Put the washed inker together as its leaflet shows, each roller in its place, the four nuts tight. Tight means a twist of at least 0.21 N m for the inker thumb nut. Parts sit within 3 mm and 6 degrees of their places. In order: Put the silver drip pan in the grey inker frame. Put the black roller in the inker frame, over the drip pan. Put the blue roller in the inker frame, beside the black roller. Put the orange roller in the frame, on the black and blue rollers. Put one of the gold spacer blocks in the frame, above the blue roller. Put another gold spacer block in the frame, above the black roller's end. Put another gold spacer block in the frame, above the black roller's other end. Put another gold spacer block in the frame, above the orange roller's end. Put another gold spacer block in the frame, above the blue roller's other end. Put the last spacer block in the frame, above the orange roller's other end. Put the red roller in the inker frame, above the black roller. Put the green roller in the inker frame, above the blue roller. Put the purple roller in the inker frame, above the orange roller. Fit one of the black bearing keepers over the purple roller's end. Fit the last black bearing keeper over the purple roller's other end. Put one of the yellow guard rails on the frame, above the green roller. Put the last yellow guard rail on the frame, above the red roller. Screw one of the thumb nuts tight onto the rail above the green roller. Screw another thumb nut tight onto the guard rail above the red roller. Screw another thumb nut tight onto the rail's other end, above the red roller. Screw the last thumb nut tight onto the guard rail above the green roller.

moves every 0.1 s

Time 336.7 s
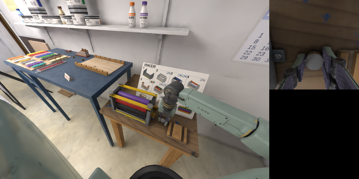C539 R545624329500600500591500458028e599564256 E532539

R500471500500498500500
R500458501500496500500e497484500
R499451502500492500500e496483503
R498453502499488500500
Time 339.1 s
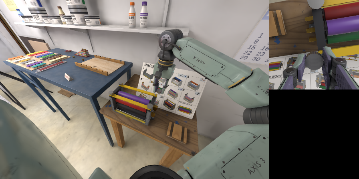C539 R534578347500600500413500549028e587545279 E532539

R495500509501456500500e496499508
R495500508500457500500e496503511
R495501508500461500500e497509514
R496503507500467500500e497503508
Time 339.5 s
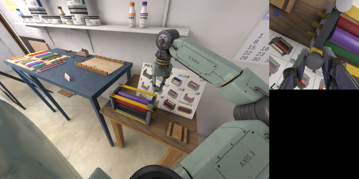C539 R532578351500600500400500491028e585548283 E532539

R498507504500477500500e498496500
R499512502500487500500
R500512501501494500500
R500507500
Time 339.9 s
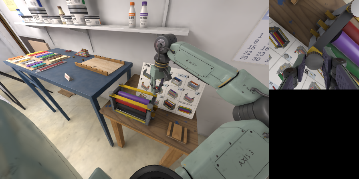C539 R532582351500600500404500473028e585548284 E532539

R500502500500500500500
hold
hold
R500501499
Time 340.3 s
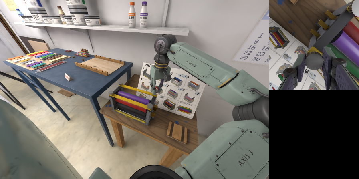C539 R532583352500600500404500473028e585548284 E532539

R500502499
R500504500
R500506500
R500506500
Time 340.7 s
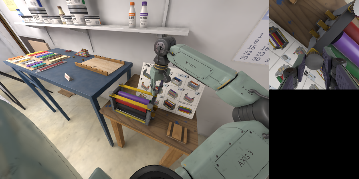C539 R532585351500600500404500473028e586549284 E532539

R500506500
hold
R500501500
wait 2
R500501500500523500500
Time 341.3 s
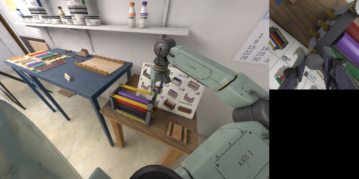C539 R532586351500600500404500474028e586550284 E532539

R500501500500547500500
R500501500500556500500e495477490
R500501500500557500500
R500501500500558500500e497490496
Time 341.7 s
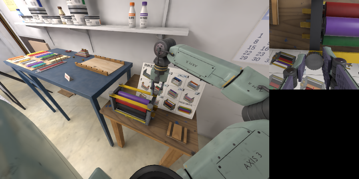C539 R532586351500600500412500547028e584542280 E532539

R500501500500557500500
R500501500500558500500e500500500
R500501500500556500500e500502502
R500501501500556500500e500502502
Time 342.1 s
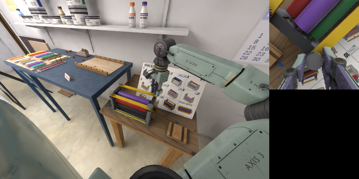C539 R532586351500600500467500594028e584541279 E532539

R500501501500557500500e501503502
R500501501500557500500e500500500
R500501501500556500500e501503501
R500501501500557500500e500499499
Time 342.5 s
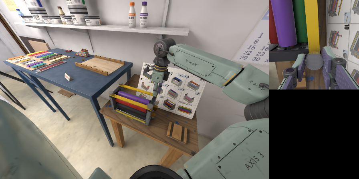C539 R532586351500600500557500582028e584541280 E532539

R500501501500558500500e500500500
R500501501501557500500e500499499
R500501501501558500500e501502500
R500501501500557500500e501502501
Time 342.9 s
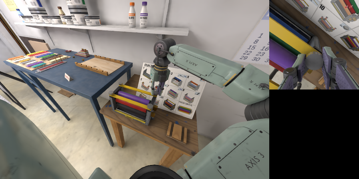C539 R532586352500600500599500510028e584541280 E532539

R500501501500556500500e500501500
R500501500500556500500e501503501
R500501500500558500500e500499499
R500501500500558499500e500499500
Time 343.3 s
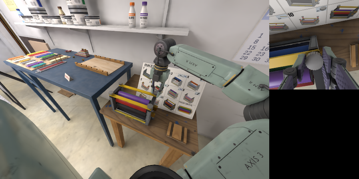C539 R532586351500600500574500433028e584541279 E532539

R500501500500558499500e499498499
R500501500500558500500e501502500
R500501500500557500500e499497498
R500499500500557500500e500499500
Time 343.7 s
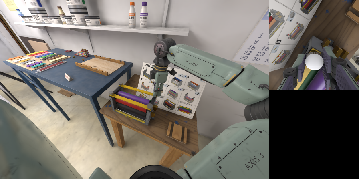C539 R532586351500600500500500400028e584540279 E532539

R500498500500555500500e498495498
R500498500500534500500
R500498500500513500500
hold
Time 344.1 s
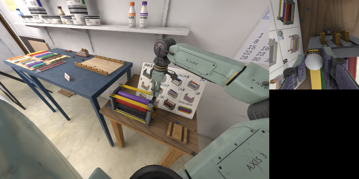C539 R532586351500600500450500413028e583538278 E532539

hold
R500500500
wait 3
R500499500500497500510
R500498500500490500508
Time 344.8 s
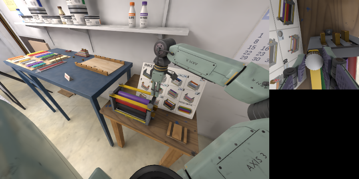C539 R532586351500600500451500413029e583538278 E532539

R500498500500471500500
R500499500500453500500
R500501500500444500500
R500501500500441500500e505525512
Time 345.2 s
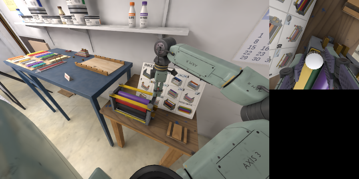C539 R532585351500600500508500400036e585544281 E532539

R500501500500440500500e503518509
R500500500500442500500e501506503
R500499500500442500500e500501501
R500500500500442499500e500500500
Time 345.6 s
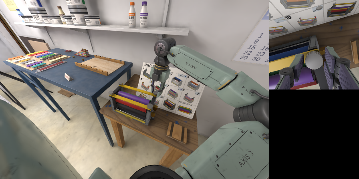C539 R532585351500600500582500442036e586549283 E532539

R500501500500441500500e499496498
R500500500500441500500e500500500
R500499500500442500500e500499500
R500500500500442500500e500501501
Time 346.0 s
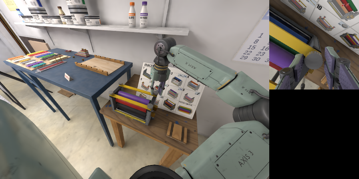C539 R532585352500600500597500526036e586549283 E532539

R500501500500442500500e500499499
R500501500500443500500e500502501
R500500500500442500500e500500500
R500500500500441500500e500502502
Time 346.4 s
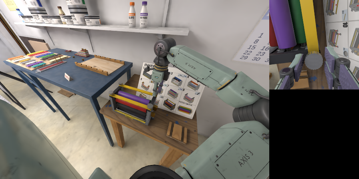C539 R532586352500600500544500590036e586549283 E532539

R500500500500440500500e499498500
R500500500500440500500e499500501
R500500500500441500500e499496499
R500500500500442500500e500501501
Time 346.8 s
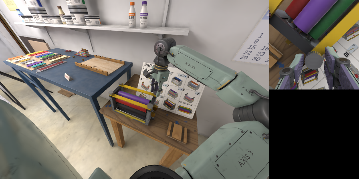C539 R532586352500600500460500591036e586549283 E532539

R500500500500441500500e499498500
R500500500500442500500e500502501
R500500500500441500500e499498500
R499501500500442500500
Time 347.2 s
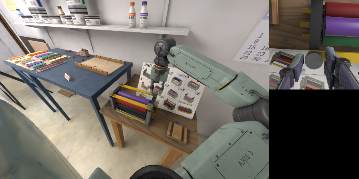C539 R532585352500600500404500527036e586549283 E532539

R500500500500443500500e500504503
R500500500500446500500e500500500
R500500499500465499500
hold
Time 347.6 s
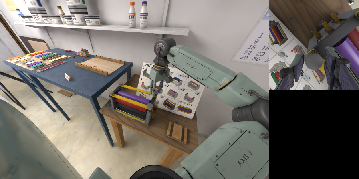C539 R532585351500600500410500457036e586550284 E532539

R500500500500498500500
hold
hold
R500500500500504500464
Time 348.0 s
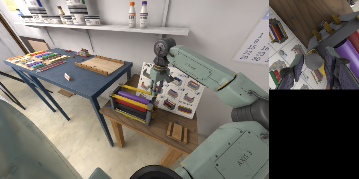C539 R532585351500600500411500455036e586550284 E532539

R500500500500510500500
R500500500500528500500
R500500501500547500500
R500500500500556500500e495477490
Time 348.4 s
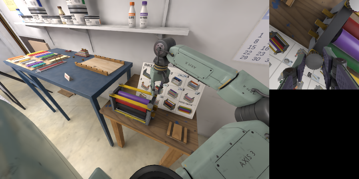C539 R532585351500600500401500484029e585547282 E532539

R500500501500558500500
R500500501500558500500e497489495
R500500501500559500500e499497499
R500500501500559500500e500501501
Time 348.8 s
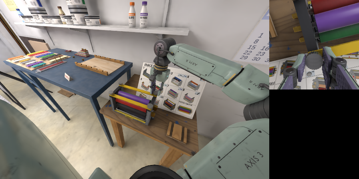C539 R532586351500600499430500572028e584541280 E532539

R500500501501559499500e501502501
R500500501501558499500e500499499
R500500501500559500500e501502500
R501500501500558500500e499497498
